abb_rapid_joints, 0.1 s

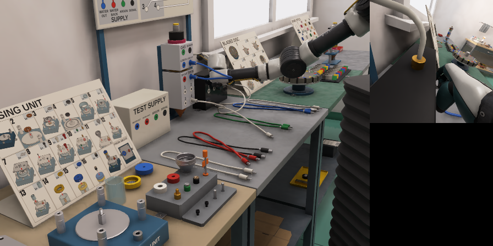R joints 39 34 39 -27 -92 127, 394 -695 76, 3 -42 -91, -79 -57 23, 1, tips 13 35 106, 18 58 109, 7 45 62, -10 43 56, -22 42 51. Torso joints 335. Base. Camera 904 1006 548, -18 -92 -34, -98 20 -4
MoveAbsJ [39.3,33.8,39.5,-26.8,-92.0,126.5], vmax, fine, tool0;
g_MoveTo 1.2;
Set_thumb [13.3,35.3,105.8];
Set_index [18.2,57.6,108.8];
Set_middle [6.6,45.3,62.4];
Set_ring [-10.0,43.2,55.6];
Set_little [-22.0,42.0,50.9];
Set_torso [334.5];
Set_base [0.0,0.0,0.0];

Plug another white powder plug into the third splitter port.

MoveAbsJ [42.0,33.4,35.3,-28.2,-89.8,127.6], vmax, fine, tool0;
g_MoveTo 0.0;
Set_thumb [20.9,58.0,91.1];
Set_index [24.3,34.1,91.3];
Set_ring [-10.1,43.5,55.4];
Set_little [-21.6,42.0,50.8];
Set_base [0.1,-0.2,0.0];
